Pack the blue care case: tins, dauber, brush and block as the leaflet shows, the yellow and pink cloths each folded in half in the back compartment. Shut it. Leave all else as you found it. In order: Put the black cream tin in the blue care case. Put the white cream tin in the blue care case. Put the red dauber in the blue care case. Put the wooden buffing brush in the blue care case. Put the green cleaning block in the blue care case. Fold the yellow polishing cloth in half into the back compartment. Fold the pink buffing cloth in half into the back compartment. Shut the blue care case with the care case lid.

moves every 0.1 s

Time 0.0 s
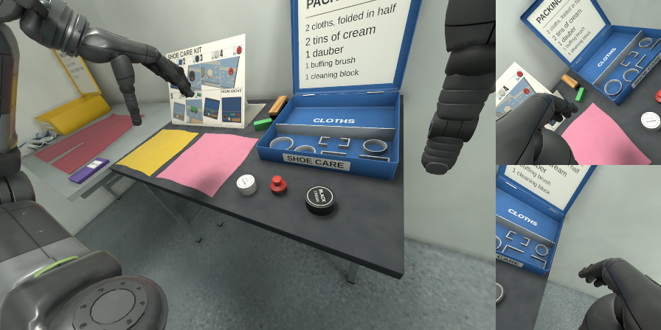C539 R534526282500600500570500571096t515488623i521606624m504606625r487607622l472604602e573494211 L450526337500600500430500429096t515512623i521394624m504394625r487393622l472396602e382530295 E547526

R500499498 L500499499
R500500499
hold
Re500497500 Le499500501
Re500495499 L501499498e498499502
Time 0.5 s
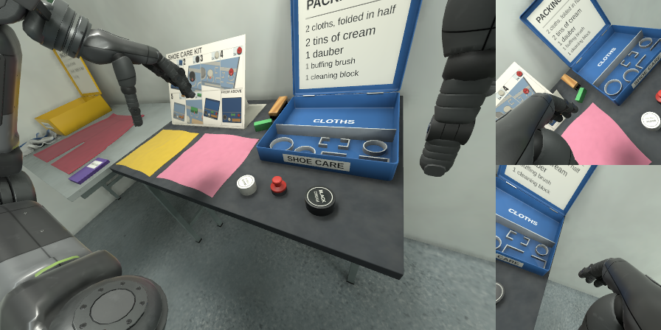C539 R534527283500600500570500571096t515488623i521606624m504606625r487607622l472604602e573495211 L450527337500600500429500429096t515512623i521394624m504394625r487393622l472396602e382531295 E547526

R500499498e500492499 L500499498e497499502
Re501493499 Le497499503
Re500491499 Le496498502
Re500489498 L501500499e496497502
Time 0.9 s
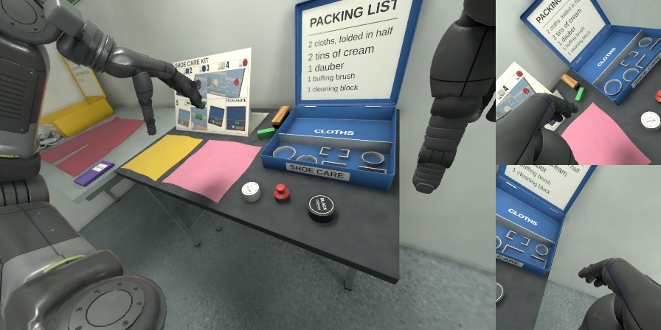C538 R537533286500600500571500570096t515488623i521606624m504606625r487607622l472604602e576499213 L454533341500600500429500430096t515512623i521394624m504394625r487393622l472396602e384537300 E547526

Re499488498 Le494495500
Re499487498 Le493491497
R500500499e499486498 Le491487493
Re499485498 Le490483490
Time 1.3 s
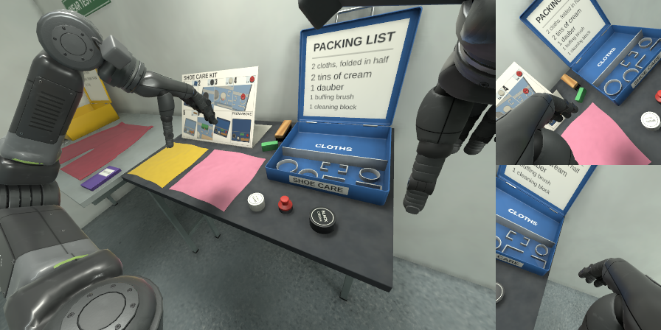C536 R542543290500600500572500570096t515488623i521606624m504606625r487607622l472604602e580503215 L459543346500600500428500430096t515512623i521394624m504394625r487393622l472396602e387543304 E547526

Re498484498 Le488480488
Re498483498 Le488477486
Re497483498 Le488475486
Re497483498 Le489475487
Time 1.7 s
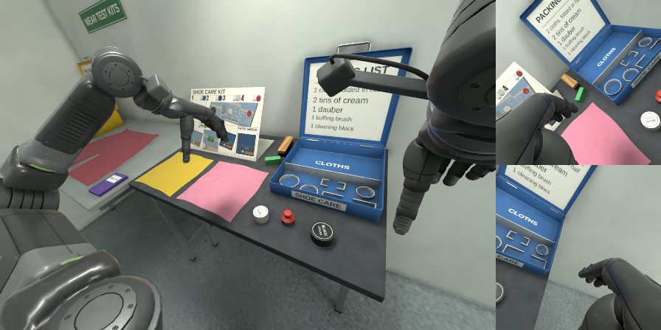C534 R548555295500600500572500569096t515488623i521606624m504606625r487607622l472604602e585508219 L466555351500600500428500431096t515512623i521394624m504394625r487393622l472396602e388547306 E547526

Re497483499 Le490476489
Re497483499 Le490475489
Re497483499 Le491475490
Re497484500 Le491475491
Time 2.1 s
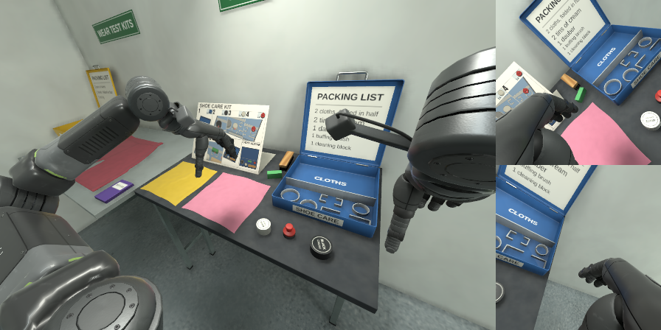C532 R554566299500600500572500569096t515488623i521606624m504606625r487607622l472604602e589513223 L471566356500600499427500431096t515512623i521394624m504394625r487393622l472396602e390549307 E547526

Re497483500 Le492474492
Re496483501 Le492473492
Re496484501 Le493474493
Re496485501 Le494476494
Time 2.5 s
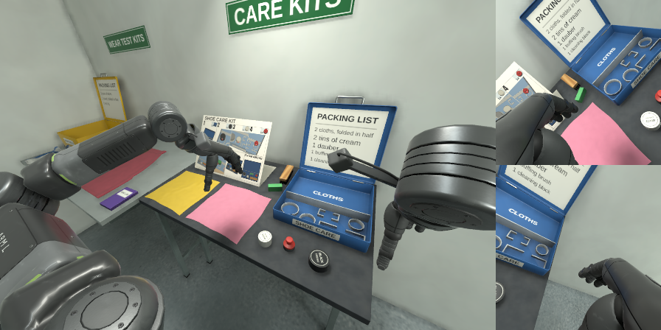C530 R559578304500600500573500569096t515488623i521606624m504606625r487607622l472604602e593518227 L476578361500600500427500431096t515512623i521394624m504394625r487393622l472396602e392550310 E547526

Re497486501 Le495478496
Re497486502 Le495478497
R501498499e497485502 L501498499e496476497
Re497485503 Le496476497
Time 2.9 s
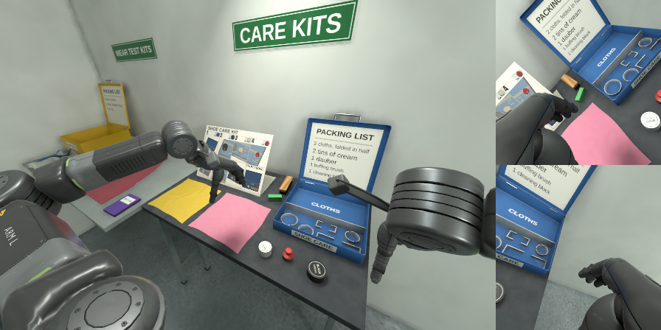C529 R563587307500600500573500568096t515488623i521606624m504606625r487607622l472604602e595522230 L480588364500600500427500432096t515512623i521394624m504394625r487393622l472396602e394551312 E547526

Re497486503 Le497476498
Re497486504 Le497476498
Re497486504 Le498476499
Re497486504 Le498477499
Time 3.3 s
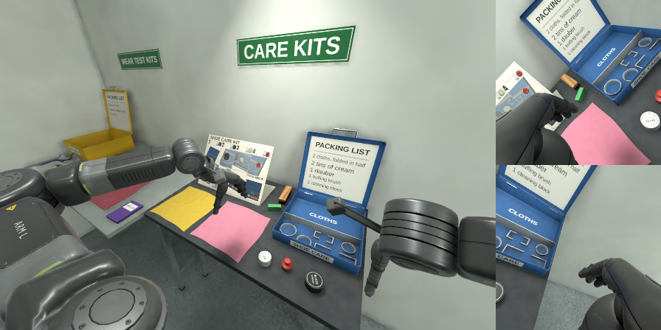C528 R566598310500600500573500568096t515488623i521606624m504606625r487607622l472604602e597527234 L484598367500600500427500432096t515512623i521394624m504394625r487393622l472396602e396552314 E547526

R500499499e497488504 Le499479500
Re498490504 L501498499e499482500
Re498492504 Le499485500
Re498493503 Le499487500
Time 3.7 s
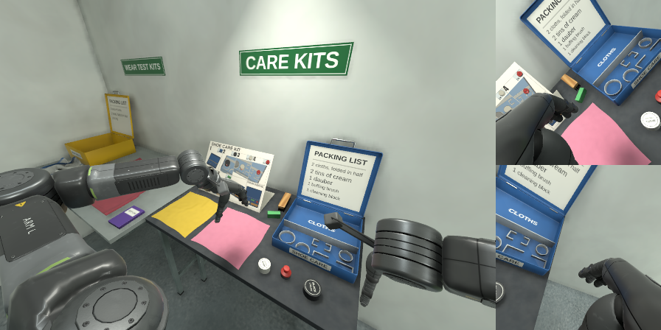C527 R567605311500600500573500568096t515488623i521606624m504606625r487607622l472604602e598530237 L485605369500600500427500432096t515512623i521394624m504394625r487393622l472396602e398553316 E547526

R501499499e498494503 Le500489500
Re499495502 L500498499e500491500
R501498499e499495502 Le499493500
hold
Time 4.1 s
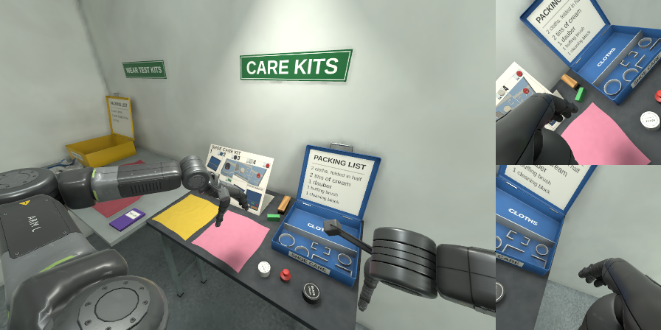C527 R568609312500600500573500568096t515488623i521606624m504606625r487607622l472604602e599532238 L486609369500600500427500432096t515512623i521394624m504394625r487393622l472396602e399553317 E547526

hold
hold
hold
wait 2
Li501500500r500508501l500501501
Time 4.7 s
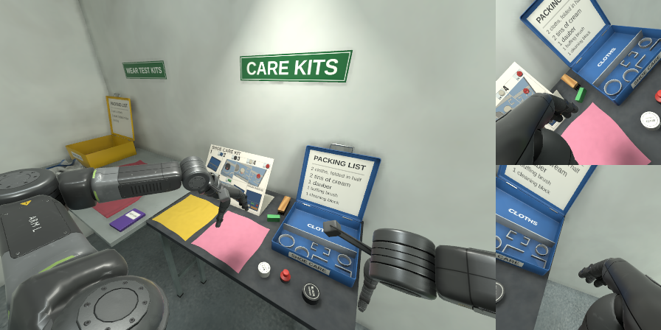C527 R568609312500600500573500568096t515488623i521606624m504606625r487607622l472604602e599532238 L486609369500600500427500432096t515512623i521394624m504394625r487393622l472396602e399552317 E547526

Li502500500m501500500r500538496l502520507
Lm502500500r502563471l505552498
Li502500500r502554450l507563471
Lr502528451l505542452
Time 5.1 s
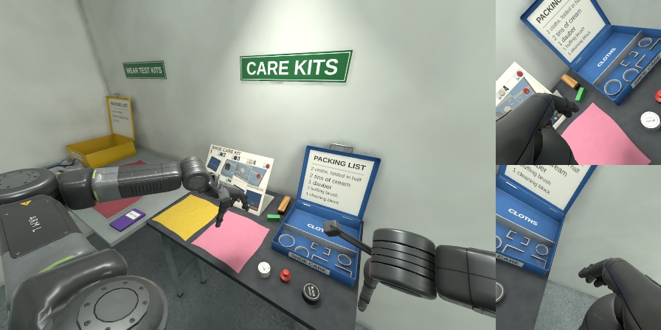C527 R568609312500600500573500568096t515488623i521606624m504606625r487607622l472604602e599532238 L486609369500600500427500432096t515512623i523395624m506394625r489459584l478457590e399552317 E547526

Lr501505472
Ll500500482
Lr500499497
R505496496 L507502498t500495501i500509501m500506500l501500498
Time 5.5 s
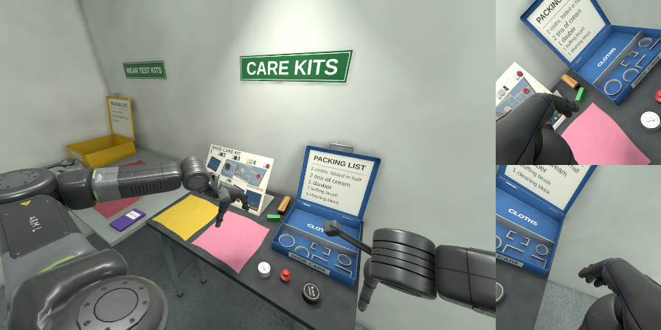C527 R568609312500600500573500568096t515488623i521606624m504606625r487607622l472604602e599532238 L486609369500600500427500432096t515512623i524395624m506394625r490460567l478462561e399553317 E547526

R513492489 L518509496500501500500t500489501i500514501m500511500r500500499
R525491480 L532516491500502500500t500489501i500514500m500512500
R537494470 L544521486t500487500i500509500m500512500
R544499463 L551523480500502500500t500495500m500505500
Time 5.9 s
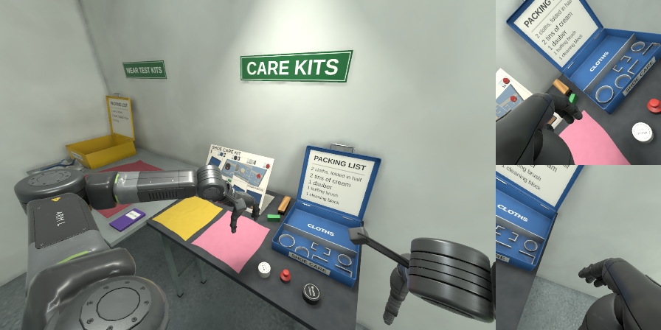C527 R578606303500600500573500568096t515488623i521606624m504606625r487607622l472604602e605530229 L499615366500600499426500433073t515498624i524411625m506409625r490460566l479461560e404556324 E547526

R546502459 L553523476501502500500t500494500m500505500
R545504458e524502448 L552523472501502500500t500496500i500503500m500501500
R544505457e520503446 L551522470t500491500i500505500m500504500r500500498l500499498
R543506457e517505444 L550521469500502500500t500498500i500501500m500501500r501500500l500500499
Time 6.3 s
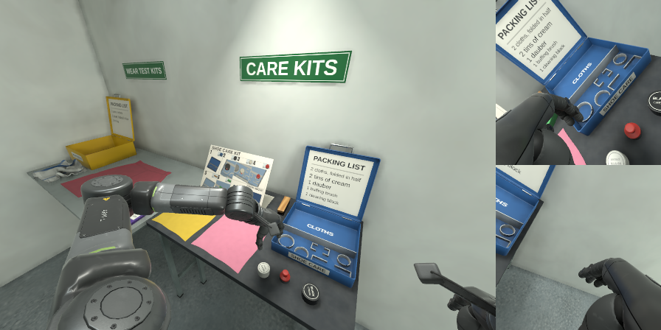C527 R595608288500600500573500568096t515488623i521606624m504606625r487607622l472604602e614532209 L518625356500600500424500435062t515491624i524415625m506412625r490460565l479461559e418567337 E547526

R542507456e514510443 L549522468t500501500i500498500m501502500r500500501
R541507455e511512440 L548523468500502500500r500500501l500500501
R540508454e507513438 L547525469
R538508453e502517440 L545528470500502500500
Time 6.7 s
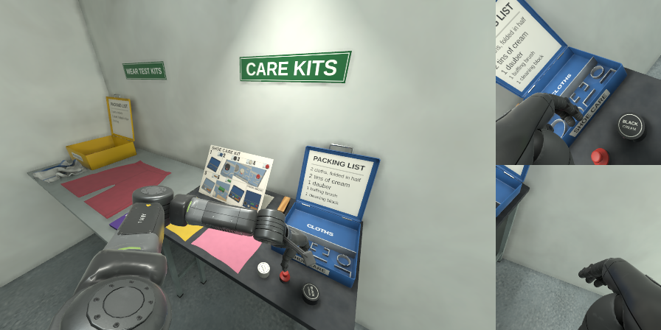C527 R611612271500600500573500568096t515488623i521606624m504606625r487607622l472604602e618536186 L536635344500600500423500436065t515493624i524413625m507413625r490460566l479461560e437579345 E547526

R537508452e499525436 L542532473
R535508452e495532436 L534532479501502500500
R533509450e489535436 L523529488
R531509449 L512520494
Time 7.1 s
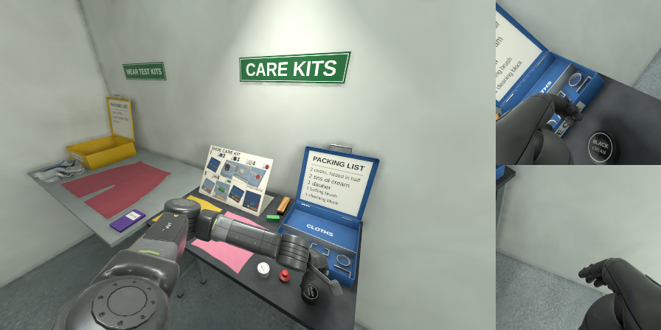C527 R624615252500600500573500568096t515488623i521606624m504606625r487607622l472604602e616547161 L548647337499600500421500438066t515493624i524413625m507413625r490460566l479461560e452590346 E547526

R527509449 L504510498
R521507455
R515506465
R509504478
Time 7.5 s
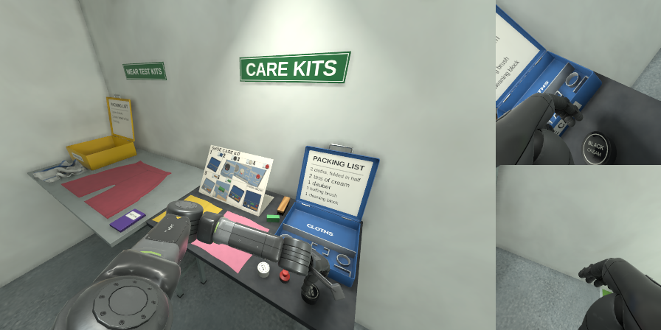C527 R632618237500600500573500568096t515488623i521606624m504606625r487607622l472604602e608556143 L549648337500600500421500438066t515493624i524413625m507413625r490460566l479461560e454592346 E547526

R504501491500500500500
hold
hold
R499499500
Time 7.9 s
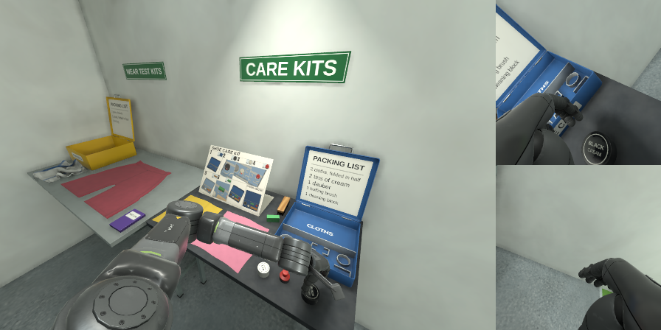C527 R633619235500600500573500568096t515488623i521606624m504606625r487607622l472604602e606558140 L549648337500600500421500438066t515493624i524413625m507413625r490460566l479461560e454592346 E547526

hold
hold
hold
R499498500 L499498501
hold
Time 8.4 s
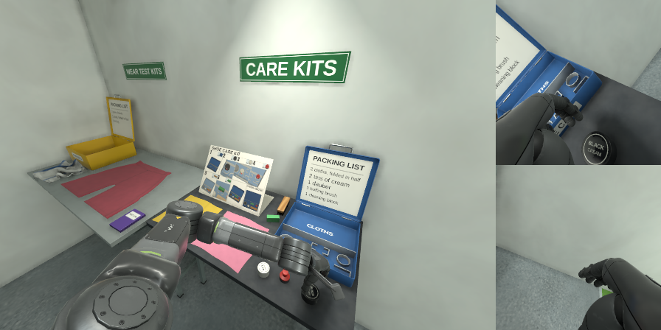C527 R633619235500600500573500568096t515488623i521606624m504606625r487607622l472604602e606558140 L549648337500600500421500438066t515493624i524413625m507413625r490460566l479461560e454592346 E547526

hold
hold
L499508500
L499517500
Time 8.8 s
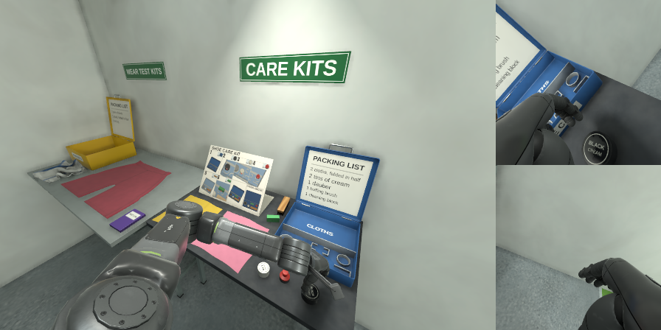C527 R633618235500600500573500568096t515488623i521606624m504606625r487607622l472604602e606558140 L549650337500600500421500438066t515493624i524413625m507413625r490460566l479461560e454592346 E547526

L498525500
L498524500e500507497
L499520500
L499515500
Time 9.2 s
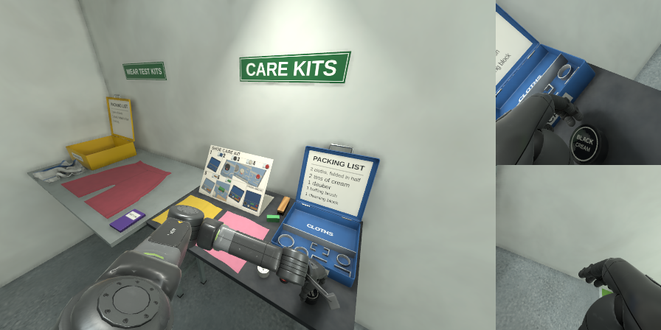C527 R633618235500600500573500568096t515488623i521606624m504606625r487607622l472604602e606558140 L549658337500600500421500438066t515493624i524413625m507413625r490460566l479461560e454595344 E547526

L499509500
hold
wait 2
Lt500494500i500505500m500506500
Lt500488500i500511500m500511500
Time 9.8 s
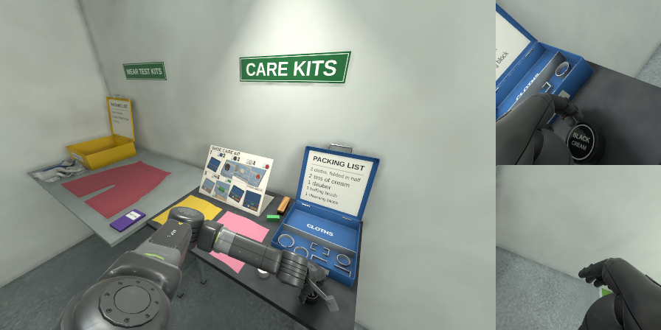C527 R633619235500600500573500568096t515488623i521606624m504606625r487607622l472604602e606558140 L548660337500600500421500438064t515493624i524413625m507414625r490460566l479461560e454596344 E547526

Lt500488500i500512500m500512500
Lt500499500i500501500m500501500
Lt500493499i499500500m499502499r500500499l500500499
Lt501484498i499504499m499505498r500500497l501500497
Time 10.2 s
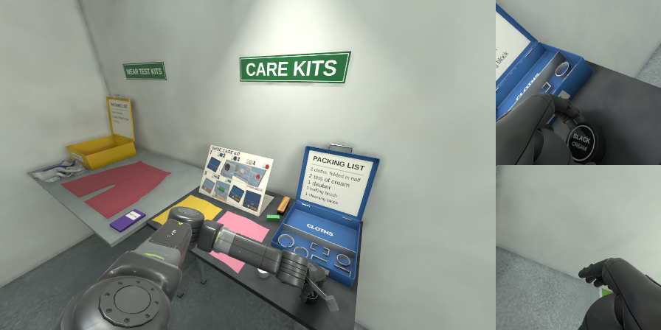C527 R633619235500600500573500568096t515488623i521606624m504606625r487607622l472604602e606558140 L548660337500600500421500438052t515487624i524420626m507420626r490460566l478461560e454596344 E547526

Lt501480497i499508499m499509498
Lt501482497i499509499m500509498r500500497
L500493501t501480497i499512499m500512498r500500497l501500498
L500482500l501500498
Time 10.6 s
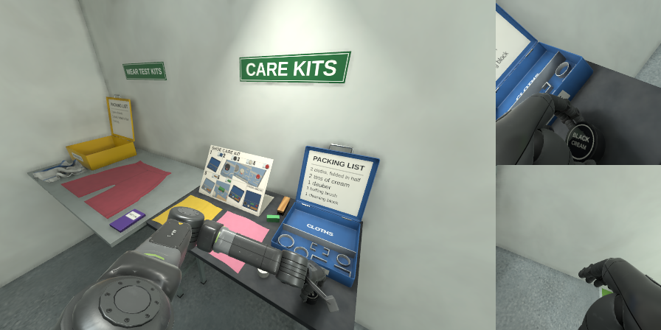C527 R633619235500600500573500568096t515488623i521606624m504606625r487607622l472604602e606558140 L548660337500600500421500438048t515484624i523420625m506421625r490460562l479461556e454596344 E547526

L500469505r500500497l500500498
L498460512t501479496i499510498r500500497l500500498
L496460527
L493467542r500499497l500499498
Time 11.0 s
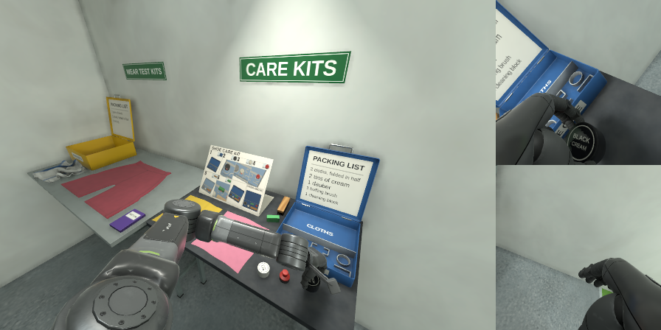C527 R633619235500600500573500568096t515488623i521606624m504606625r487607622l472604602e606558140 L548647342500600501421500438048t515485624i523422625m506422625r490460559l479461554e452590346 E547526

L490478555e483476505
L488486561e484479503
L488493561r499499499l500499499
L488499561
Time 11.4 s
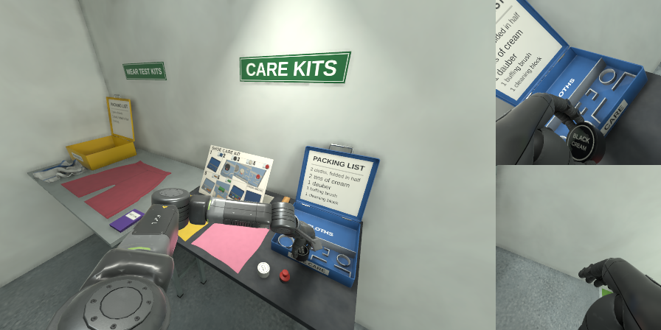C527 R633619235500600500573500568096t515488623i521606624m504606625r487607622l472604602e606558140 L544640364499600500421500438048t515485624i523421625m506421625r490459557l479459552e447582347 E547526

L488506560
L488512556r500499499l500499499
L490517547
L493520533
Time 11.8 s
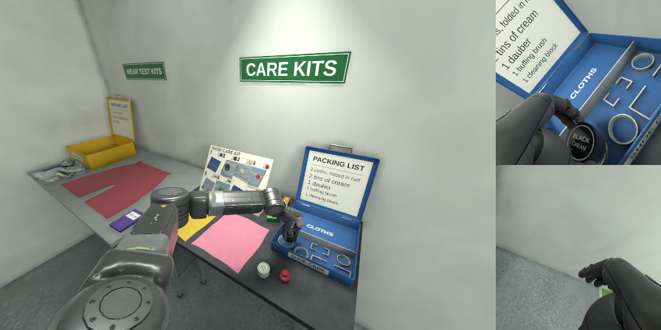C527 R633619235500600500573500568096t515488623i521606624m504606625r487607622l472604602e606558140 L540645385500600500421500438048t515485624i523421625m506421625r490458556l478458551e447582347 E547526

L496516519
L498509507
hold
hold
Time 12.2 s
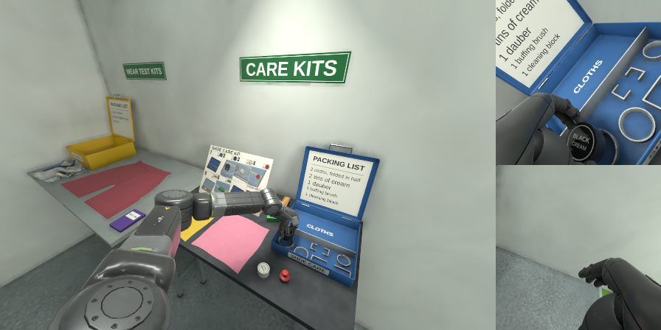C527 R633619235500600500573500568096t515488623i521606624m504606625r487607622l472604602e606558140 L539649390500600500421500438048t515485624i523421625m506422625r490458556l478458551e449584347 E547526

hold
hold
L498507500
L498515500
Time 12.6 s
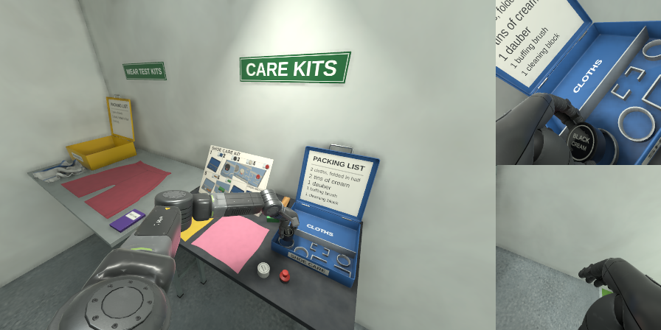C527 R633619235500600500573500568096t515488623i521606624m504606625r487607622l472604602e606558140 L539651390500600500422500438048t515485624i523421625m506422625r490458556l478458551e449584347 E547526

L498519499
L500516499
L499513500t500479496r500499500
L500510500
